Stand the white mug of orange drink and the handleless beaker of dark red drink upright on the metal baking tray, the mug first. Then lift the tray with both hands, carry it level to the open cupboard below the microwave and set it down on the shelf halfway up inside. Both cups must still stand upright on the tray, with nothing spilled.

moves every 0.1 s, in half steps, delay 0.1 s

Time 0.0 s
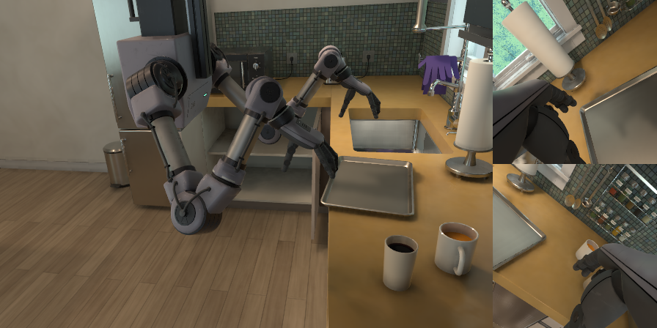C524 R533603464500600500598500480096t515488623i526605624m505606625r484606622l460602603e466613433 L592603571500600500402500519096t515512623i526395624m505394625r484394622l460398603e515613572

hold
B499503505
B495509518
B489518535
B484526549
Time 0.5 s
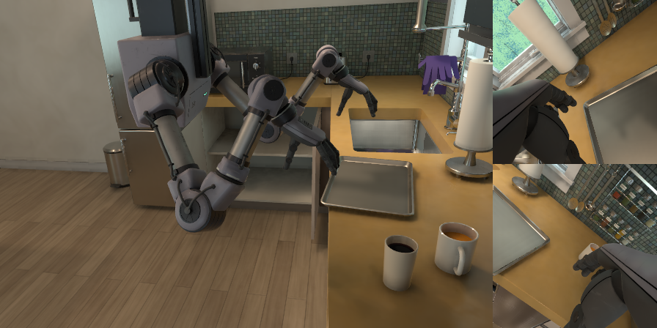C524 R535603470500600500599500484096t515488623i526605624m505606625r484606622l460602603e468613436 L591603579500600500401500516096t515512623i526395624m505394625r484394622l460398603e514613575

B481532560
B479534565
B479534566
B481531561
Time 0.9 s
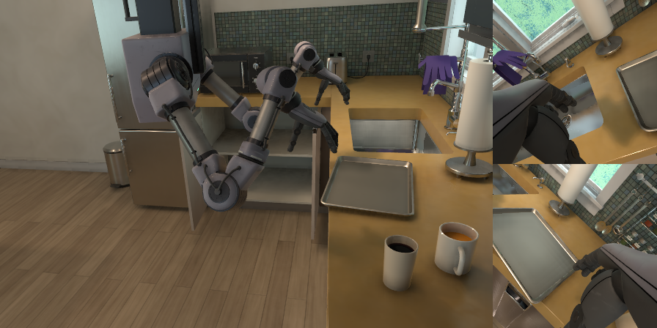C524 R541603505500600500600500502096t515488623i526605624m505606625r484606622l460602603e481613457 L575602622500600500400500497096t515512623i526395624m505394625r484394622l460398603e502613602

B484526551
B488520537
B493511521
hold
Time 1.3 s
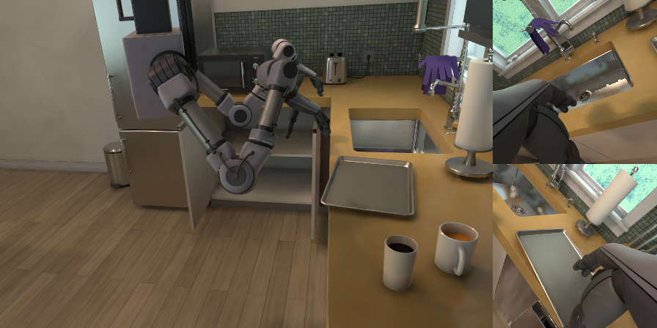C524 R540603531500600500599500516096t515488623i526605624m505606625r484606622l460602603e489613478 L558603652500600500401500483096t515512623i526395624m505394625r484394622l460398603e487613624

hold
hold
hold
hold
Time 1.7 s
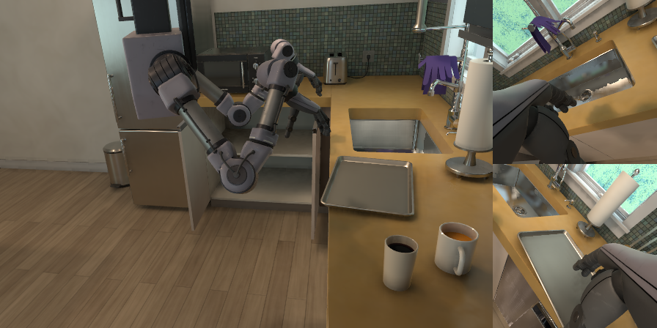C524 R541603531500600500599500517096t515488623i526605624m505606625r484606622l460602603e489613478 L558603652500600500401500483096t515512623i526395624m505394625r484394622l460398603e486613625

hold
R506500497507506504500t500501500i500499500m500499500r500499500l500499500
R513502493514514508500
R524504487524522515500
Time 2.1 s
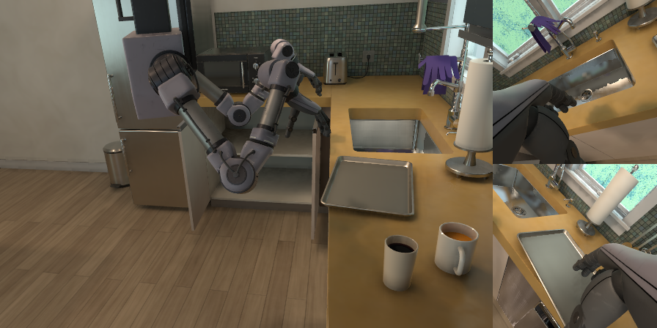C524 R541603531498600504599501513096t515489623i526604625m505606625r484606622l461601604e489612478 L558603652500600500401500483096t515512623i526395624m505394625r484394622l460398603e486613625

R531506482533530520500l500499501
R532504481537536525500
R533504479539538526500l500499501
R535504478542538526500l500501500
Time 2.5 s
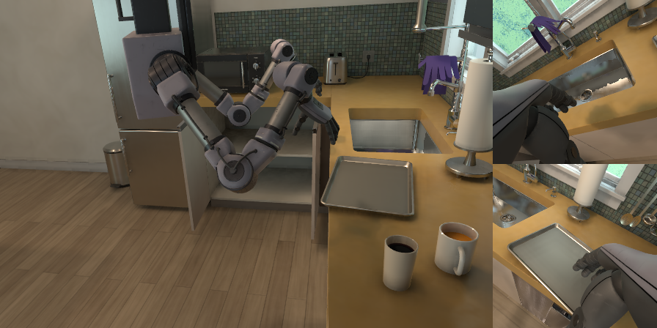C524 R548604528486594531598518492096t515489623i526604624m505606625r484605622l461600604e489607471 L558603652500600500401500483096t515512623i526395624m505394625r484394622l460398603e486613625

R532506478542538526500
R532506478540538527500
R532504478540536527500
R529506478542536526500
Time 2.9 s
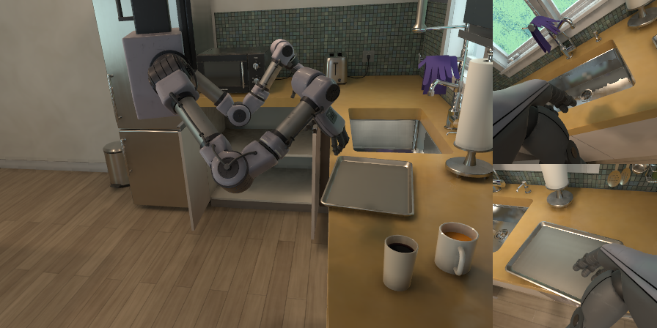C524 R555604525481576563587543474096t515489623i526604624m505606625r484605622l461600604e486603464 L558603652500600500401500483096t515512623i526395624m505394625r484394622l460398603e486613625

R528508477542538526500
R526510475542538523500
R526510475542538523500
R522512477542538523500
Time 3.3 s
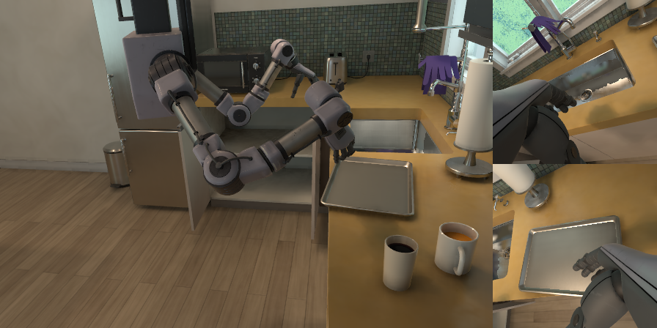C524 R561605520491548587568567470096t515489623i526604624m505606625r484605622l461600604e482601459 L558603652500600500401500483096t515512623i526395624m505394625r484394622l460398603e486613625

R521512475542538523500
R519514474542538523500
R518514473542538523500
R516514471542540523500
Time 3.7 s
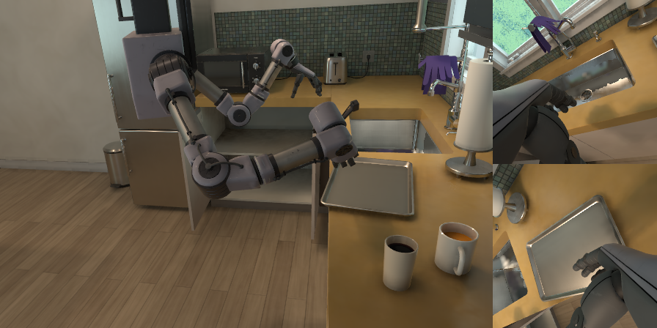C524 R567606515512518598546586479096t515489623i526604624m505605625r484605622l461600604e475600455 L558603652500600500401500483096t515512623i526395624m505394625r484394622l460398603e486613625

R516512469540540522500
R515512467541538520500
R515512467541538520500
R515512464543540522500
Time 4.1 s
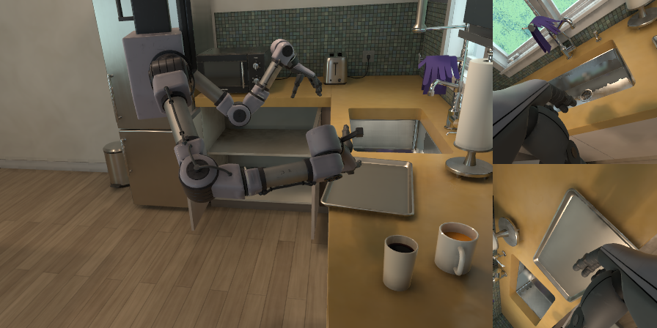C524 R571608508540491591526596498096t515489623i526604624m505605625r484605622l461600604e468600452 L558603652500600500401500483096t515512623i526395624m505394625r484394622l460398603e486613625

R516510460544540520500
R515510459543540519500
R515510456544540517500
R515506456546540516500
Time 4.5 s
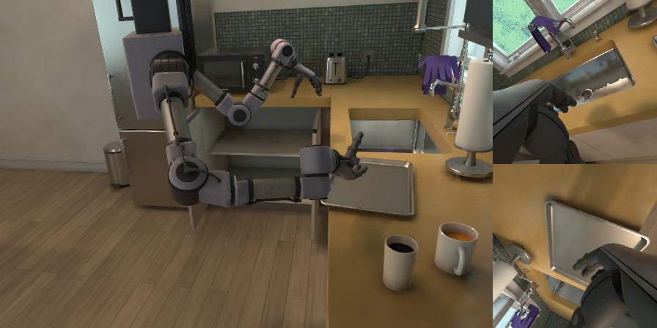C524 R576609498568473568514596524096t515489623i526604624m505605625r484605622l461600604e461601450 L558603652500600500401500483096t515512623i526395624m505394625r484394622l460398603e486613625

R516504454544538515500
R517502453546538513500
R519502451547538512500
R520500453548538510500
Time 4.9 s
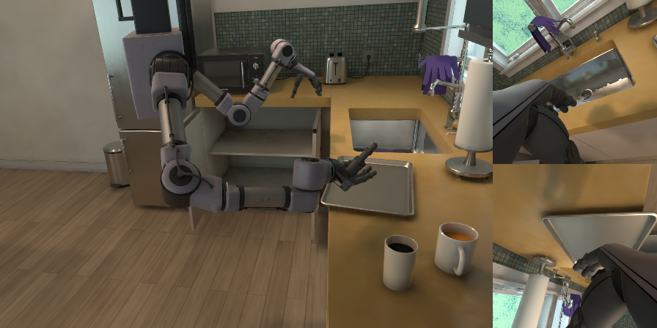C524 R581609486587463534515584552096t515489623i526604624m505605625r484605622l461600604e455603450 L558603652500600500401500483096t515512623i526395624m505394625r484394622l460398603e486613625

R522500451550538509500
R524500449550536509500
R526500447548536507500
R527500448548536507500
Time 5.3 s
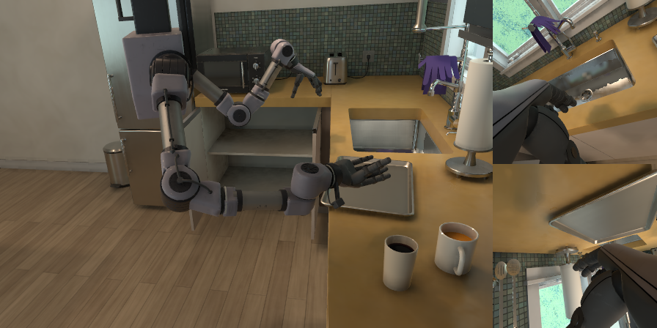C524 R586610473593465494528561574096t515489623i526604624m505605625r484605622l461600604e454608454 L558603652500600500401500483096t515512623i526395624m505394625r484394622l460398603e486613625

R530502448548536507500
R534504450548536507500
R538506448550538509500
R540508450550536512500
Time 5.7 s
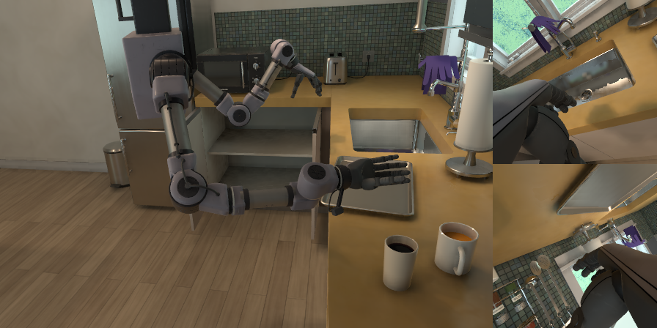C524 R593611460589480458546534582096t515489623i526604624m505605625r484605622l461600604e458613460 L558603652500600500401500483096t515512623i526395624m505394625r484394622l460398603e486613625

R541510448550536514500
R544510451548534516500
R543510452546532516500
R541508457546532519500
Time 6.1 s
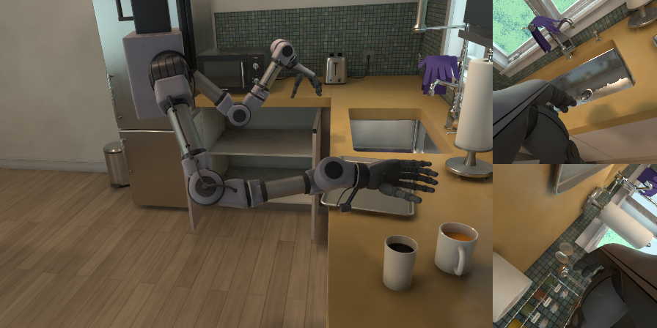C524 R601615448575510434565510575096t515489623i526604624m505605625r484605622l461600604e469616467 L558603652500600500401500483096t515512623i526395624m505394625r484394622l460398603e486613625

R539508460547532520500
R535504467549528522500
R532502470550526523500
R526498475549524522500
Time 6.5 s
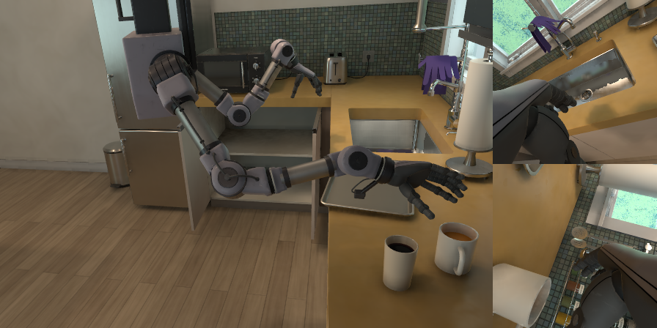C524 R608619439555546430580497560096t515489623i526604624m505605625r484605622l461600604e484612473 L558603652500600500401500483096t515512623i526395624m505394625r484394622l460398603e486613625

R521498478549522522500
R517496483550522520500
R511494486549522519500
R505496491541518515500
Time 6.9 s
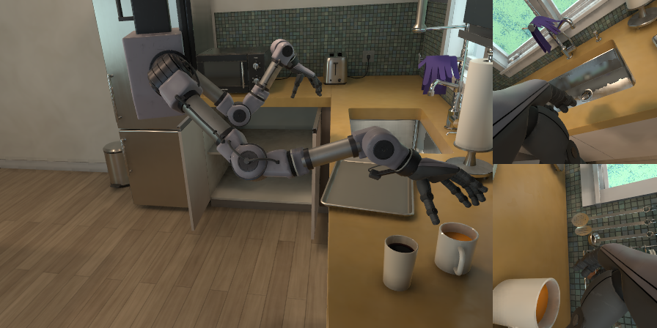C524 R612620436534577446590490543096t515489623i526604624m505605625r484605622l461600604e499602475 L558603652500600500401500483096t515512623i526395624m505394625r484394622l460398603e486613625

R504498493534514511500
R501498496524510507500
R500498497516506504500
R499500499507504501500
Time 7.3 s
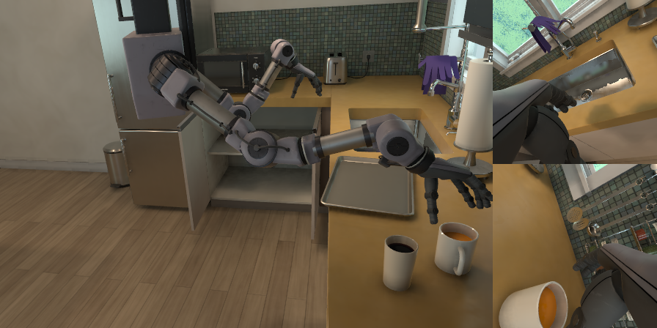C524 R612620435523590463594488531096t515489623i526604624m505605625r484605622l461600604e506593476 L558603652500600500401500483096t515512623i526395624m505394625r484394622l460398603e486613625

hold
hold
hold
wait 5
R504510496
